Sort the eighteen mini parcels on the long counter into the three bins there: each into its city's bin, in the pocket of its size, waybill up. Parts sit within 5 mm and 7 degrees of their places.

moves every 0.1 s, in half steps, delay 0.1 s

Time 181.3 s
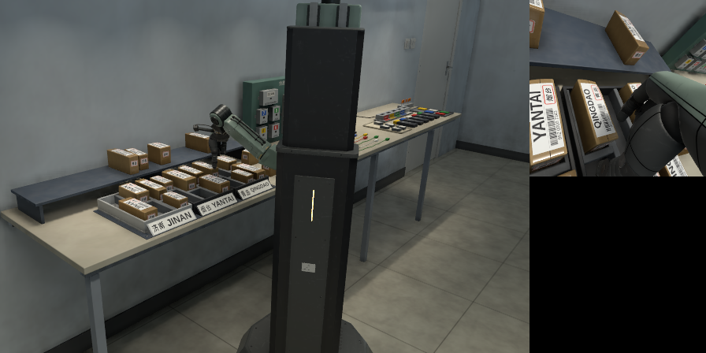C520 R449658735498600500489500599043t519513649i519598650m508552589r487548580e529641676

R575500566507470483500
R576500564507468483500
R576500564506468485500
R576500564508470486500
R575500566510470485500
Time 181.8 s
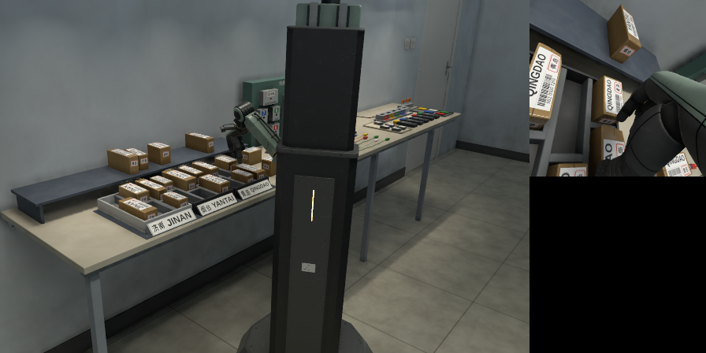C520 R471658753512599505459500591043t519513649i519598650m508552589r487548580e539642677

R576500564510468485500
R576500564510468485500
R578500565511470487500
R579500563513470488500
R577500560513470488500
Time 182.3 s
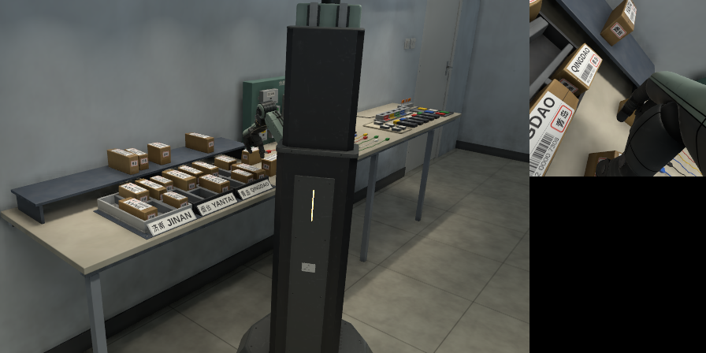C520 R495658774522595521432500573043t519513649i519598650m508552589r487548580e545643678

R572502558513470488500
R558500548510476491500
R543500534507484494500
R523500518506492496500
hold
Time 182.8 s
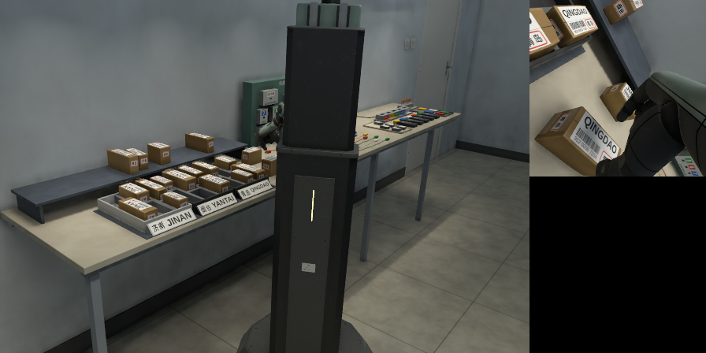C520 R511658786523591534418500557043t519513649i519598650m508552589r487548580e547643680

hold
R498498499500500500500
hold
R499500502
R499512502
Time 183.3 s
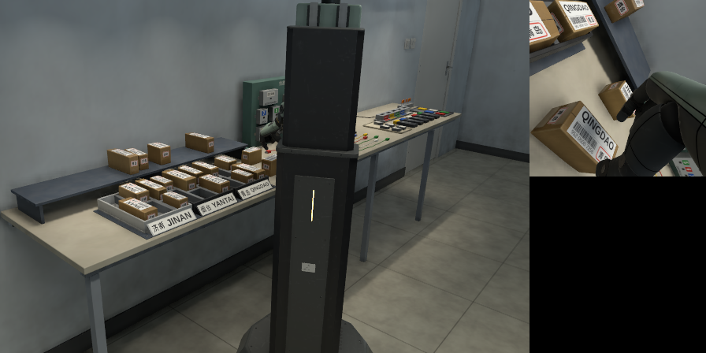C520 R512658787523591535417500556043t519513649i519598650m508552589r487548580e548643680

R499524502
R500534500
R500538500
R500534500
R500526500
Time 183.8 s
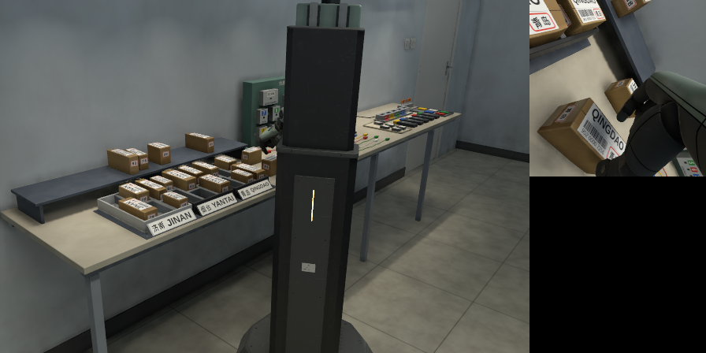C520 R512665788523591535417500556043t519513649i519598650m508552589r487548580e548643678

R500516500
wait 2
Rt500501500
Rt500505500i500496500
hold
Rt500505500i500496500
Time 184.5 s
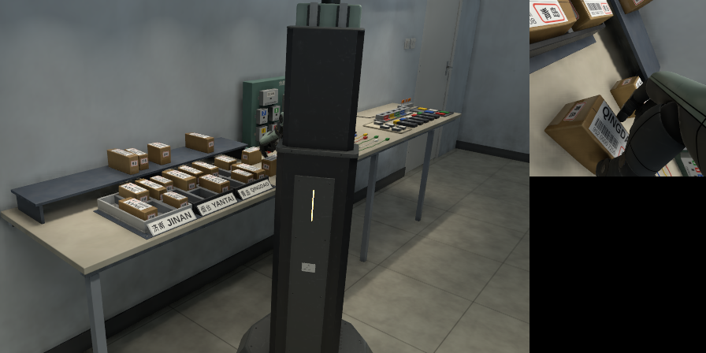C520 R512669788523591535417500556042t519514649i519598650m508552589r487548580e549643676

Rt500504500i500495500
Rt500499500i500494500
Ri500498500
Rt501504499i501496499
Rt501510499i501494499m500500497r500501497
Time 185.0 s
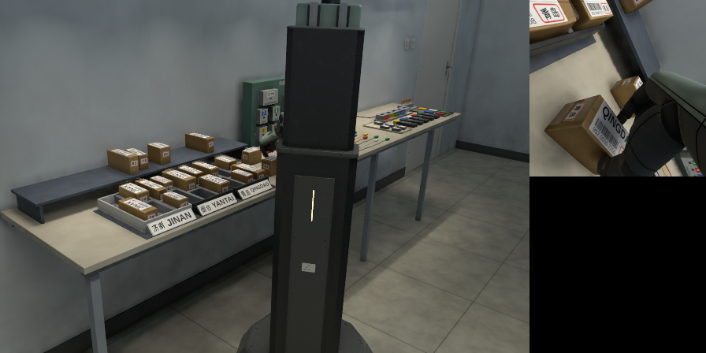C520 R512669788523591535417500556036t519516649i519592651m508552589r487548580e549643676

Rt501512499i501490498m500500496r500500496
R500498500t500510499
R498482499t500510499i501488498m500500496r500500497
R498460499m500500496r500500497
R496442494500490500500i501489499m500500496r500500497
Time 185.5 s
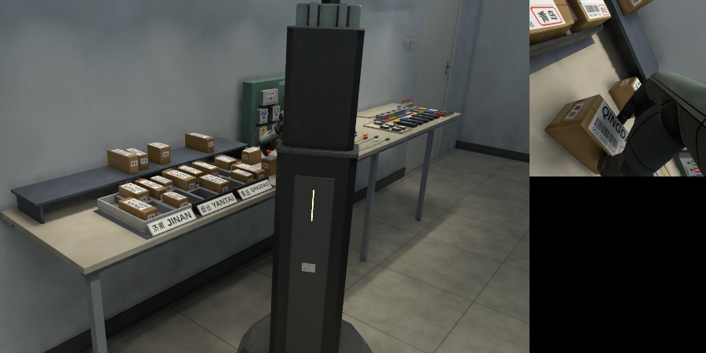C520 R511664787523591535417500556033t520519649i519590650m508553583r487549574e548643678

R493430484500476500500t500511499m500500496r500501497
R485432473501470498500m500500496r500501497
R477442461501466498500
R467456446500464500500m500501497r500501497
R462470438500464500500
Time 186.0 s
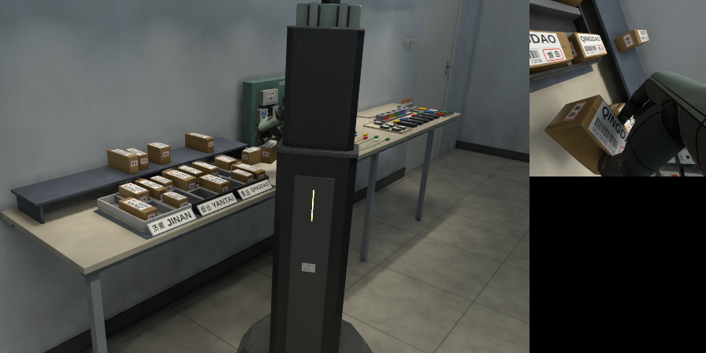C520 R507649781514590541406500534033t519519649i519590650m508553578r487550570e547642682

R457480434500462500500
R456486431500462500500m500501499r500501498
R458490432500464500500
R458490432500462500500
R456490431500462500500
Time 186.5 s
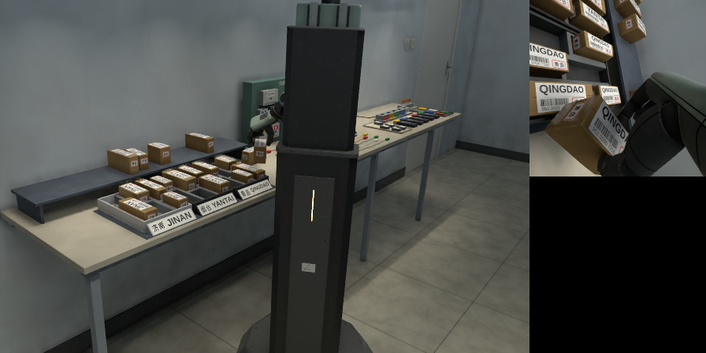C520 R494644763500589545400500500034t519519649i519590650m508554576r487551567e548643678

R456490431500462500500
R455488433499462502500
R457488434499462502500
R457490434500462500500
R455490433500462500500
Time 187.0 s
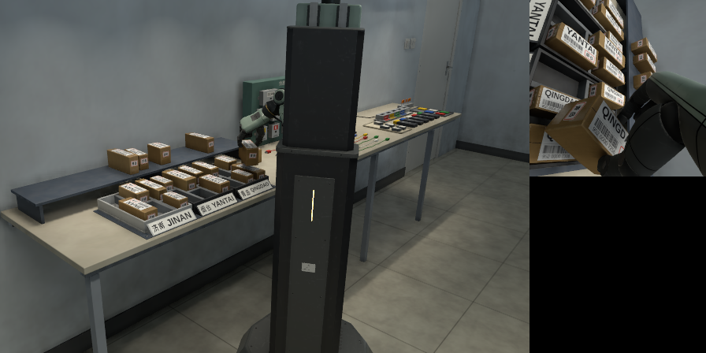C520 R482641744484589544406500465034t519519649i519590650m508554576r487551567e547643676

R455490433499462502500
R457492434499462502500
R458502437499464502500
R460512442499466502500
R469530452497470501500
